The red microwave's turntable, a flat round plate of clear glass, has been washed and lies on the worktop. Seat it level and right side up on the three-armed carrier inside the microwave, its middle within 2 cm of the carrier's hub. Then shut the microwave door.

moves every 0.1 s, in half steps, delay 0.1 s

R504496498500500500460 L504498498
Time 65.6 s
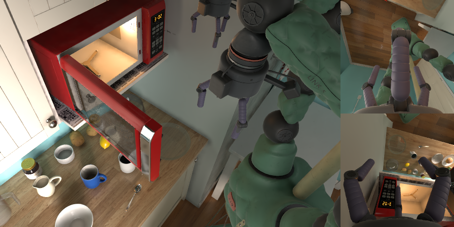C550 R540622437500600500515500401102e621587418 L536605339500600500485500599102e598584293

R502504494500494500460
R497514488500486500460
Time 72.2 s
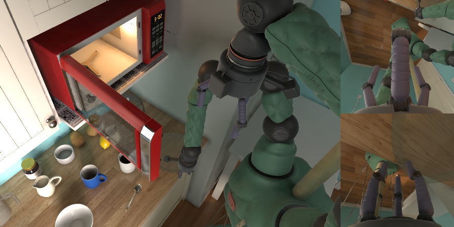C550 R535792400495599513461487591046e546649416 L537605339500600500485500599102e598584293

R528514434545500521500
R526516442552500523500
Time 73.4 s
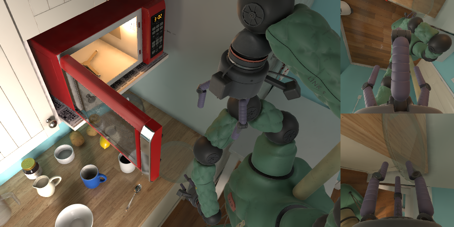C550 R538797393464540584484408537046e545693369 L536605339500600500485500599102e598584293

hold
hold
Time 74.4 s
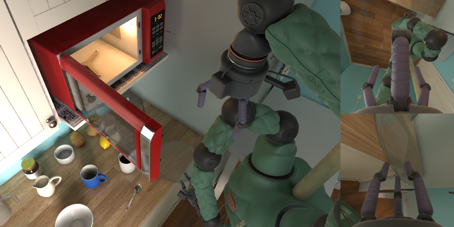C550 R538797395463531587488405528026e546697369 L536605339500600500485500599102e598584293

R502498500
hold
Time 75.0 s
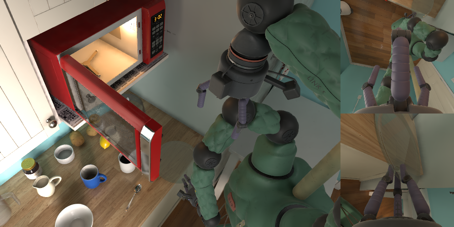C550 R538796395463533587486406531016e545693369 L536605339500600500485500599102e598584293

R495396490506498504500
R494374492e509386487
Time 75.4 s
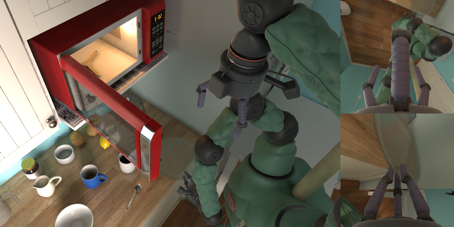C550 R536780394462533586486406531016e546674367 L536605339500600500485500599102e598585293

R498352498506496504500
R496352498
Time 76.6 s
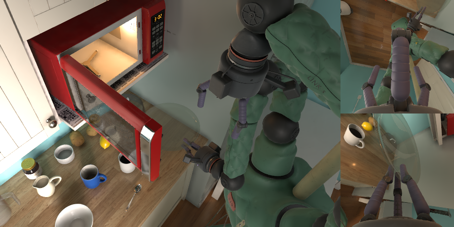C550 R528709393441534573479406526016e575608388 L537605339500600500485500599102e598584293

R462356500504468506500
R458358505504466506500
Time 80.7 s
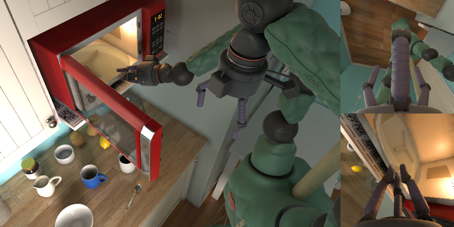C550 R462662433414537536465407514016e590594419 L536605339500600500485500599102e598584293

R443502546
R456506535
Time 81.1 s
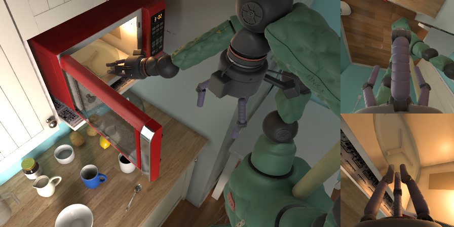C550 R453664440414538535465408515016e582597421 L536605339500600500485500599102e599584293

R500502500
hold
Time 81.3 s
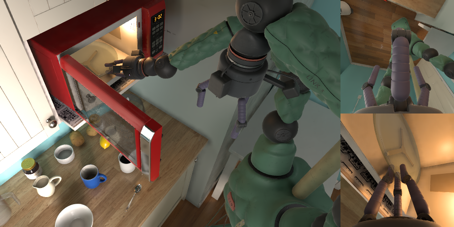C550 R453665441414538535465407515016e581597421 L536605339500600500485500599102e599584293

hold
R504494498502500502500
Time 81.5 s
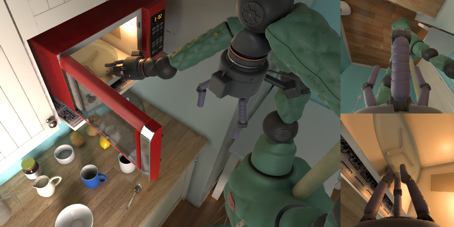C550 R453665441414537535465407514016e581598421 L536605339500600500485500599102e599584293

hold
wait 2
R502496496500502498512
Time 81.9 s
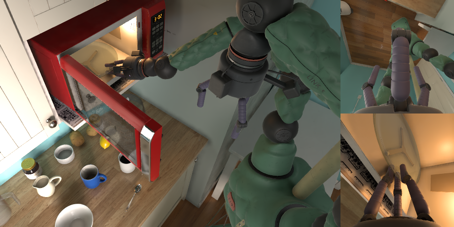C550 R453665441414538535465407514016e581598421 L536605339500600500485500599102e598584293

hold
hold
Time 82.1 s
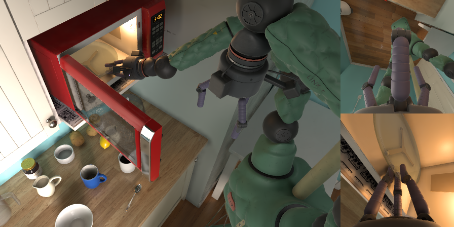C550 R453665441415539536464408515016e581597421 L536605339500600500485500599102e598584293

hold
hold
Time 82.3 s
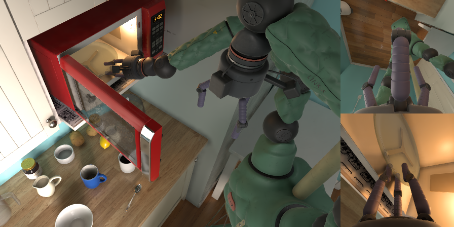C550 R453664440415538536465408515028e581597421 L537605339500600500485500599102e598584293

hold
R508500496
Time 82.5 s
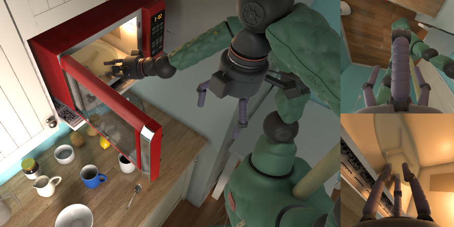C550 R453664440415538536465407515028e581597421 L537605339500600500485500599102e598584293

R516498493
R527496488
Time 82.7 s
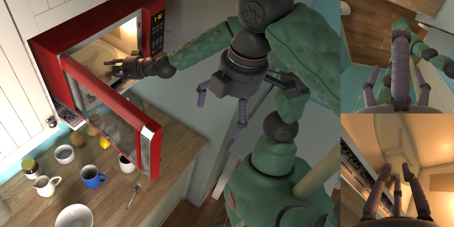C550 R453664440415538536465407515028e581597421 L536605339500600500485500599102e598584293

R537494482500498500500
R551486475502498502500
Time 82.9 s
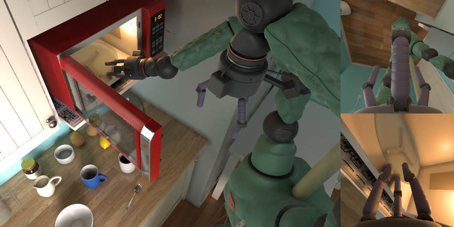C550 R455664439415538536465408515028e583597420 L536605339500600500485500599102e598584293

R566474468502500506500
R576464463504500508500
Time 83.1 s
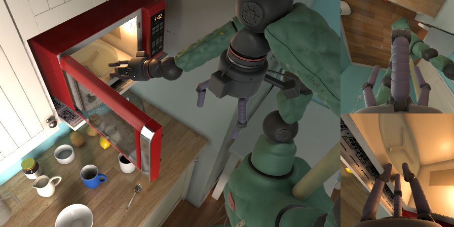C550 R460663437414537536466407514028e588595420 L536605339500600500485500599102e598584293

R580460461503500510500
R572466465502500508500
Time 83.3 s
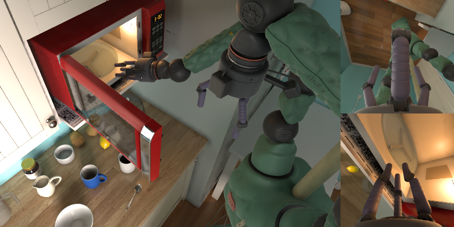C550 R467660434413534536468406513028e595594419 L537605339500600500485500599102e598584293

R556472472502500508500
R537482482
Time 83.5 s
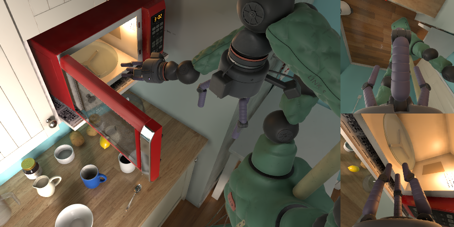C550 R472658432413532536470405512028e600593419 L537605339500600500485500599102e598584293

R519488489
hold
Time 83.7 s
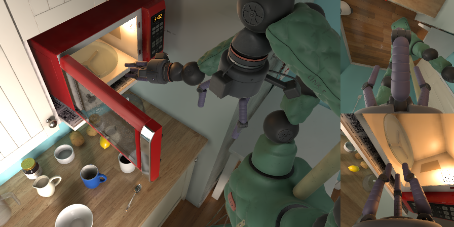C550 R474657431412531537471405512028e601593418 L537605339500600500485500599102e598585293

hold
hold
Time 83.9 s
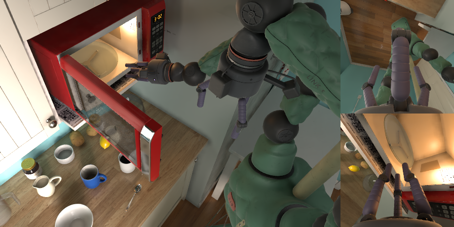C550 R474657430412531537471405512028e602593418 L536605339500600500485500599102e598585293

hold
R519494491 L493502488506500502460
R537492484 L475508480514500503460
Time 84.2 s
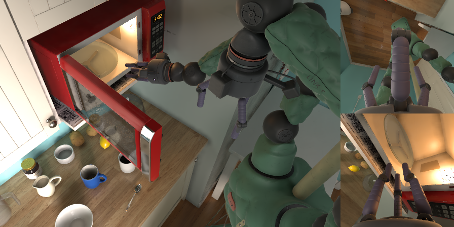C550 R474657430412531537471405512028e603593418 L536605339500600500485500599102e598584293

R566494472 L450518463526500506460
R590502460500500498500 L429524448535500508500
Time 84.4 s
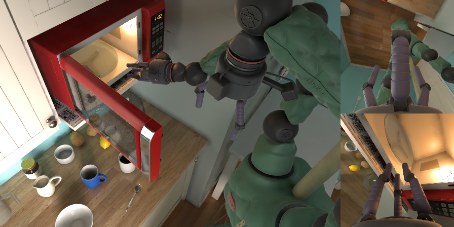C550 R477656429412531537471405512028e607593418 L534606338499600504485496599102e598585290

R600530458500500496500 L414528437543498509500
R598560460498502492500 L404530434547498511460
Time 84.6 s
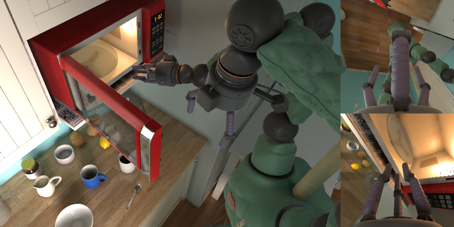C550 R485657426412531537471405512028e614593418 L527608334498599515486485598092e598585285

R586590467495502490500 L398532438549498513460
R574606473495502488500 L392532445549498513460
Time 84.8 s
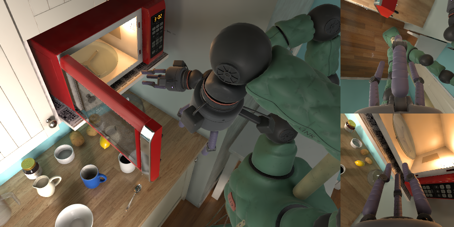C550 R491660424413532537470405512028e616593418 L521610330496597525486475596064e598586283

R565614476495502488500 L385534457547498513460
R561616480495502488500 L380534471547498511460
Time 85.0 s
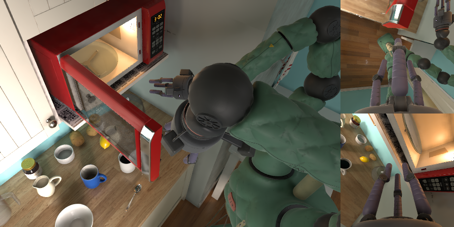C550 R498671421414536536466407514028e616595418 L510614324492591541487458590049e594588278

R561616480495502488500e461520490 L377532494543498511460
R561616480495502488500e455522491 L379530518541498511500
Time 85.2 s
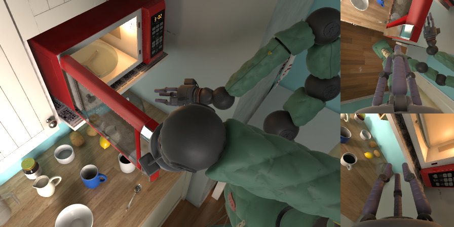C550 R503681419416540536464408516028e613596417 L500617322489584553488446583010e588590277

R561616480495502488500e447526491 L389526545535500510500
R561616480493502488500 L404524568531500508500
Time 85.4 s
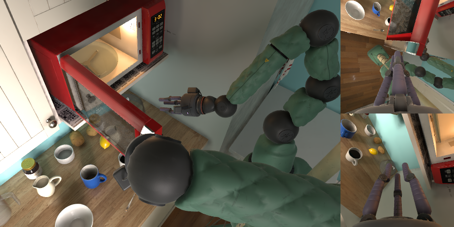C550 R508691417417543536461410517028e609598416 L489619323487577562489437577002e581593277

R559614480493502488500 L439522590524500506500
R555606483495502490500 L478520604520498505500
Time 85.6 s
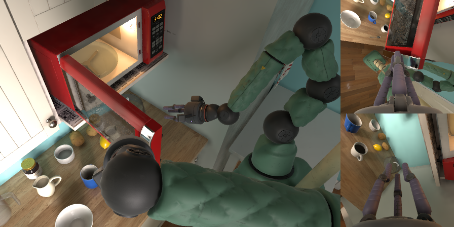C550 R513701416419546536458411519028e604601416 L481622328485572568490431571002e575596279

R547586485496502492500 L523514605
R537562490498502494500 L554510599508498503500
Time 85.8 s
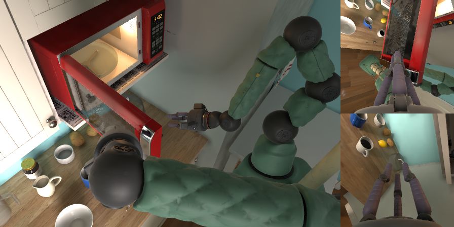C550 R517710414420549536455413520028e598604415 L479624337484568572491427567002e576595281

R524534493 L570506596
L576506597504500502500
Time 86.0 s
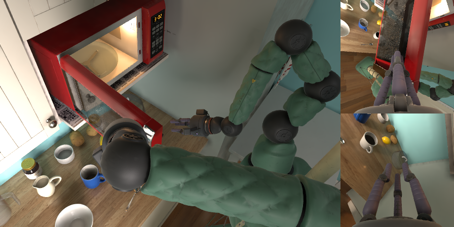C550 R520715413421550536454414521028e595605415 L483625345483566573491425566002e580592282

R506504498500500498500 L571506606506498502500
L565506614510496501500
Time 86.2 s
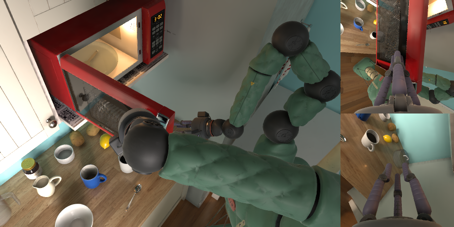C550 R520716413422551536454414521028e595606415 L488625351483566573491425565002e583591282

L558506625514494501500
R502496500 L548508631516494503500
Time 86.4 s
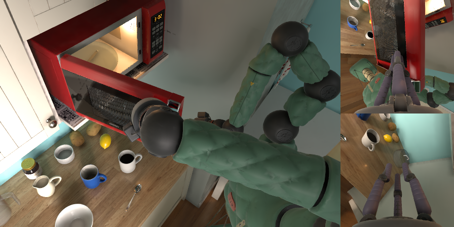C550 R520717413422551536453414521028e595606415 L494626363481563575491423563002e588589285

L537512638516494505500
L525516641516492505500
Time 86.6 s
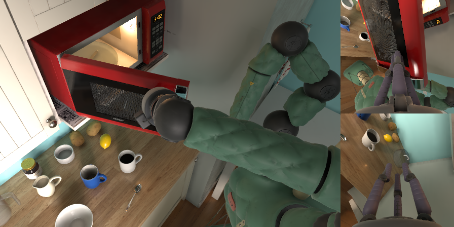C550 R520717413422551536453414521028e595606415 L498627374479560578490420559002e588588287

L509518642518492505500
L497520640518492505500
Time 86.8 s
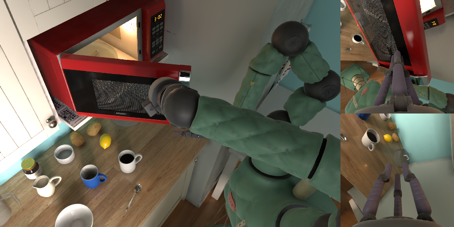C550 R520717413422551536453414521028e595606415 L500628386477556580490417555002e587588292

L483520639518492507500
L470520636518492507500
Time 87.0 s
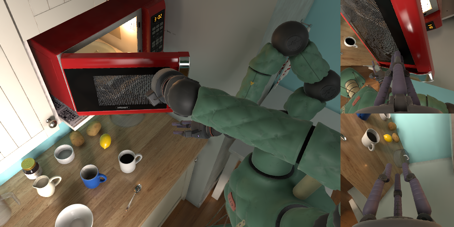C550 R520717413422551536453414521028e595606415 L499630398474551582490414551002e584590298

L456520633518492507500
L446520630518492507500
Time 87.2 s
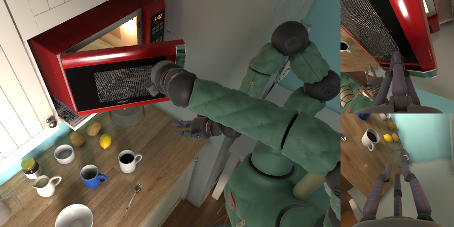C550 R520717413422551536453414521028e595606415 L496632409472547584491412546002e579592305

L438518624516492507500
L431514615514492505500
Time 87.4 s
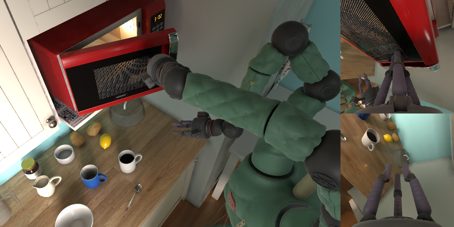C550 R520717413422551536453414521028e595606415 L492634420469543585491410542002e574596313

L434508594
L440502572508496503500
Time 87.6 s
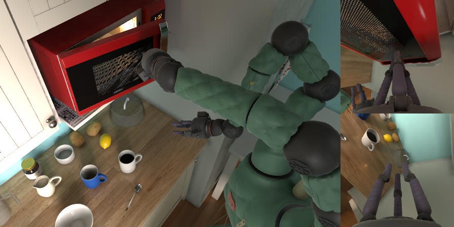C550 R520717413422551536453414521028e595606415 L486636430467539586491408539002e569601321

L453498549
L464494530
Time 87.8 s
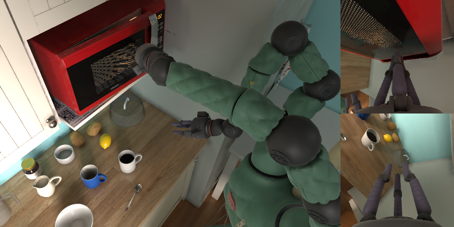C550 R520717414422551536453414521028e595606415 L481637436466538586491408537002e566605325

L475494520
L479494515
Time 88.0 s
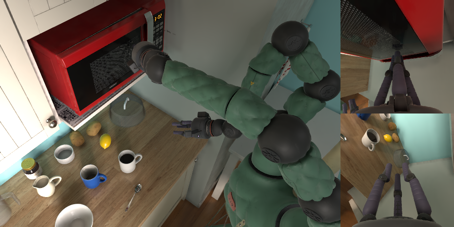C550 R521716413422551536453414521028e595606415 L479637438466537586491407537002e564608328

hold
R500498500
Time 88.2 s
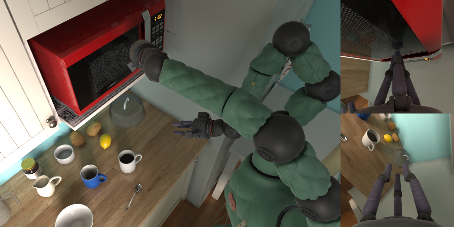C550 R521716413422551536453414521028e595606415 L478636439466537586492407536002e563608328

hold
hold
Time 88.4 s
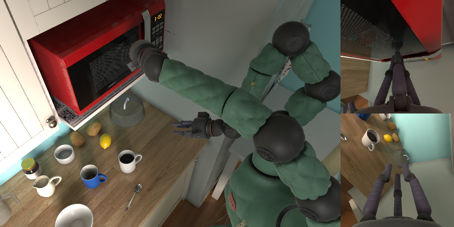C550 R521716413422551536453414521028e595606415 L478636439466537586492407536002e563608328

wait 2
R498502504
hold
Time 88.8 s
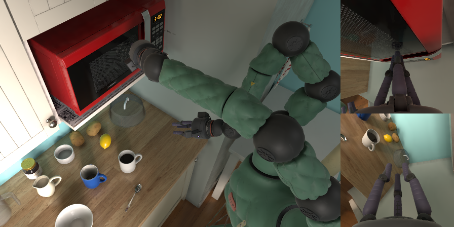C550 R520716413422551536453414521028e594606415 L478636439466537586492407536002e563608328

R498502504
hold
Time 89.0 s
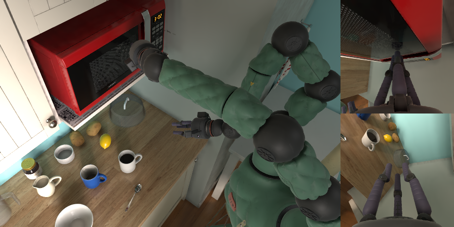C550 R520717413422551536453414521028e594606415 L478636439466537586492407536002e563608328

hold
L502494494500500500539
L515490479
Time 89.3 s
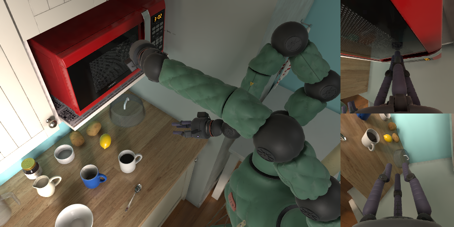C550 R520717413422551536453414521028e594606415 L478636438466537586492407536002e563608328

L537486452
R504496498 L563482424
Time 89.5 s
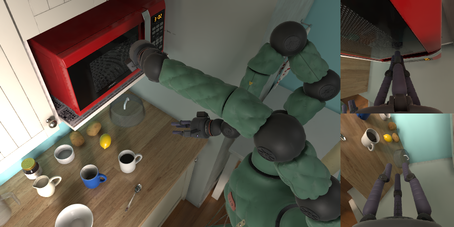C550 R519717414422552536453414521028e594606415 L479636437466537586491407537014e565605325

L580478405
L584478403
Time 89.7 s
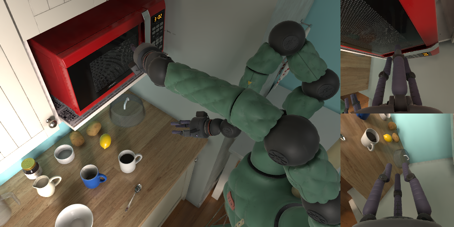C550 R520717414422551536453414521028e594606415 L485634429466537586492407536041e571599318

L569484422
L549490445
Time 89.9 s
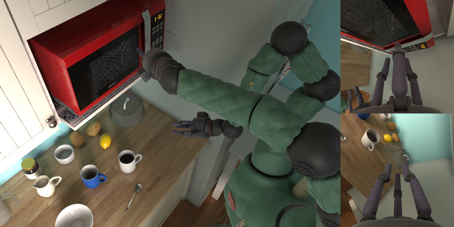C550 R520717413422551536453414521028e594606415 L492633422465536586492407536041e576595311

L528496470
hold
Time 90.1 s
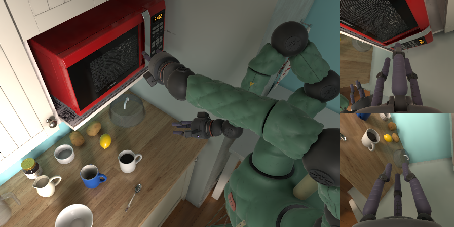C550 R520717414422551536453414521028e594606415 L494633419466537586492407536041e579594308

hold
L506494496
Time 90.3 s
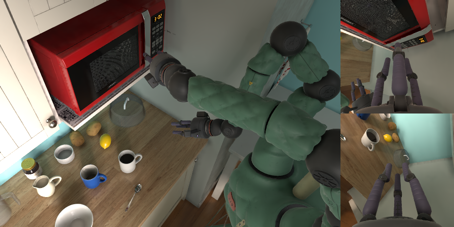C550 R520717414422551536453414521028e594606415 L494633418466537586491407536041e579593308

hold
hold
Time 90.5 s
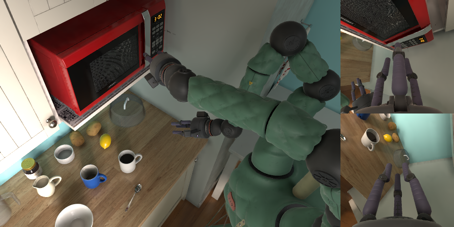C550 R520717414422551536453414521028e594606415 L495633418466537586491407536041e579593308

hold
hold
hold
